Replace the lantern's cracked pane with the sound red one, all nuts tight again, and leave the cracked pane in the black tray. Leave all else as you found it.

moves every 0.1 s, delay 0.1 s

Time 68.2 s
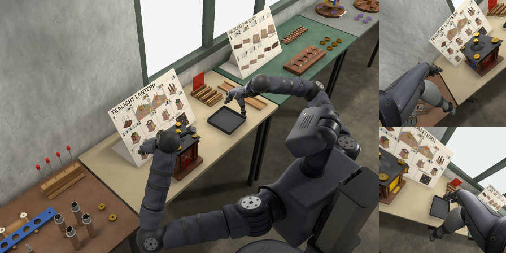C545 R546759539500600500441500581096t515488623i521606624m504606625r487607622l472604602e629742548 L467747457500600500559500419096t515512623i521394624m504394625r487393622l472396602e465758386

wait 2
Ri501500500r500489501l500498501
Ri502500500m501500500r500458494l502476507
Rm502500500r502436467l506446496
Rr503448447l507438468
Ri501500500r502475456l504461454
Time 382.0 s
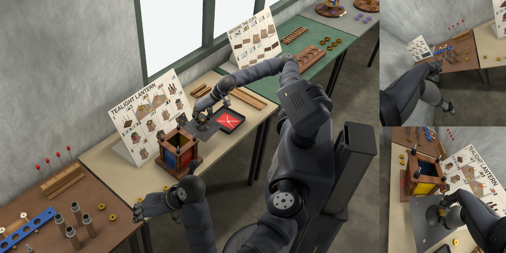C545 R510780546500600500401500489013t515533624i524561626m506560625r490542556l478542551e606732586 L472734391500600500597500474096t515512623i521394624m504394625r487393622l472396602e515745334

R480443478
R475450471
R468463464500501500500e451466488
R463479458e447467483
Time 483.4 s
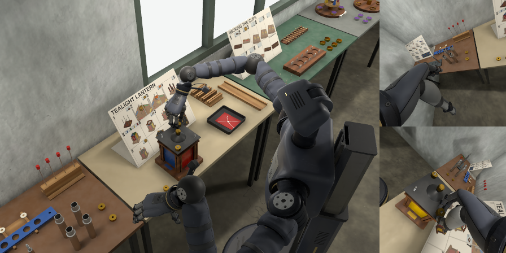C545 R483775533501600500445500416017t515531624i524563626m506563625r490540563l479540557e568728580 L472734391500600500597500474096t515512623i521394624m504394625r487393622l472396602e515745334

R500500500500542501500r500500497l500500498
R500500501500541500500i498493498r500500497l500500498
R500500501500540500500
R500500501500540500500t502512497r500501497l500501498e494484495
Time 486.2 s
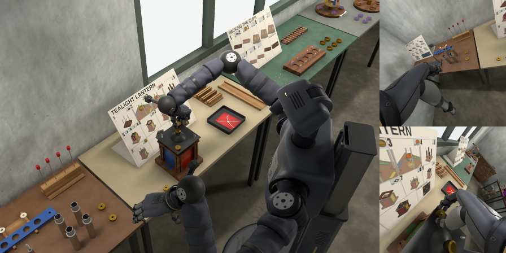C545 R483775533500600501542499591025t514525625i524564625m506565625r490543556l478542550e536704548 L472734391500600500597500474096t515512623i521394624m504394625r487393622l472396602e515745334

R500500500500447500500t500501500i500503500r500498502l500499502e527490524
R500500500500446500500i500503500m500501500r500499504l500499503
R500500500500446500500t501501500r500499503l501498506e535498531
R501500500499447500500
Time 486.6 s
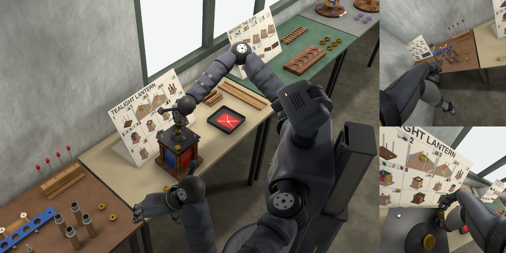C545 R483775533500600501465500594027t514525625i524567625m506567625r490542558l478541553e547700558 L472734390500600500597500474096t515512623i521394624m504394625r487393622l472396602e515745334

R501500500499447500500r500500502e541509534
R500500499499447500500l500499502e540521534
R500500500499450500500r500500502l500500502
R500500501499453500500r500500502
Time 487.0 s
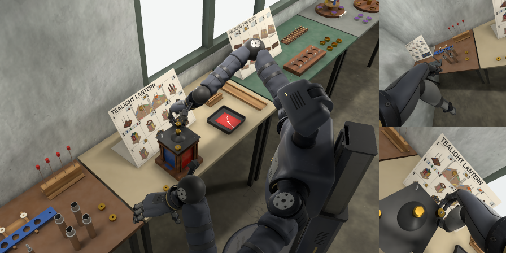C545 R483775533501600501413500549027t515526624i524568625m506568625r490542560l479540557e564705572 L472734391500600500597500474096t515512623i521394624m504394625r487393622l472396602e515745334

R500500501499457501500l500500502
R500500501499461501500r500500502
R499500501499463500500r500500502
R498499501499463500500e502521506
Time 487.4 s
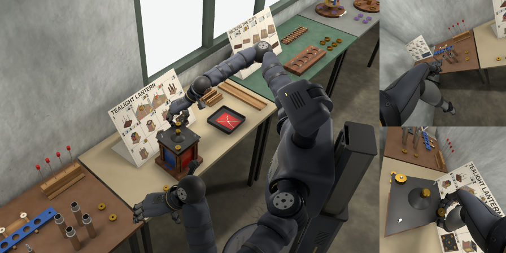C545 R483775533500600501402500479027t515526624i524568625m506568625r490542563l478539559e574713579 L472734391500600500597500474096t515512623i521394624m504394625r487393622l472396602e515745334

R499500501499463500500r500500502l501500500e495530505
R500500501499462500500r500499501e490534503
R500500501500457500500r500499501e482531498
R500501500500452500500r500499501
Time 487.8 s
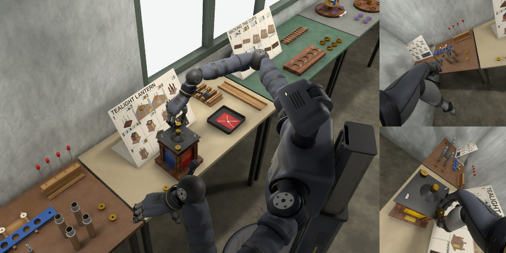C545 R483775533500600500429500430027t515526624i524568625m506568625r490541565l479539559e573724581 L472734391500600500597500474096t515512623i521394624m504394625r487393622l472396602e515745334

R500501499500457500500
R499500499500467500500
R500499500500482500500
R501499500500494500500
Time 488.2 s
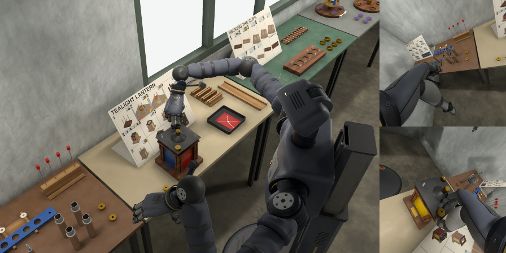C545 R483775533500600500477500403027t515526624i524568625m506568625r490541566l479539559e562730577 L472734391500600500597500474096t515512623i521394624m504394625r487393622l472396602e515745334

R501500501500499500500
hold
hold
Rt500502500i500497500m500497500
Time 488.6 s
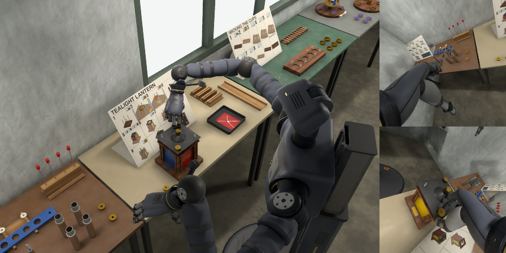C545 R483775533500600500479500402027t515526624i524568625m506568625r490541566l479539559e561731577 L472734391500600500597500474096t515512623i521394624m504394625r487393622l472396602e515745334

R500500500500501500500t500504500i500495500m500495500
R500500500500502500500i500495500
R500500500501503500500t500503500i500495500m500495500
R500500501501504500500t500503501i499500500m500501500
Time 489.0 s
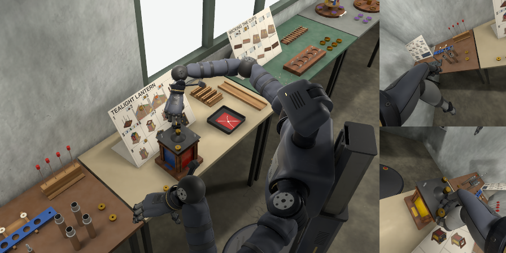C545 R483775533500600500477500403020t515529624i524564626m506564625r490541566l479539559e561731577 L472734391500600500597500474096t515512623i521394624m504394625r487393622l472396602e515745334

R500500501500506500500i500501500m500501500
R500500501500514500500t500503499i499496499m500497499
R500500500500523500500t501507497i499492498m500494498r500500498l500500498e518495508
R501500500500533500500t501511496i499490497m500492497r500500497
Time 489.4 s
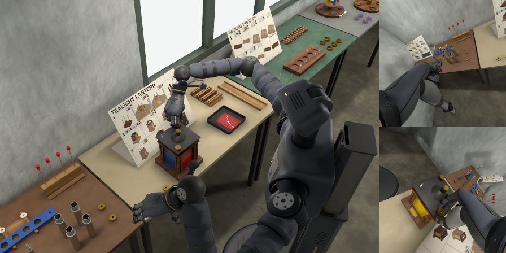C545 R483775533500600501462501408018t515531625i524565626m506563625r490541566l479539559e563730578 L472734391500600500597500474096t515512623i521394624m504394625r487393622l472396602e515745334

R501500500500541501500m500494498l501500497e526486509
R501500501500543501500t502511497i499491498m500494498r500500497
R501499501500542501500t503511497i498492498r500500497l501501498
R500499500500541500500l500500498
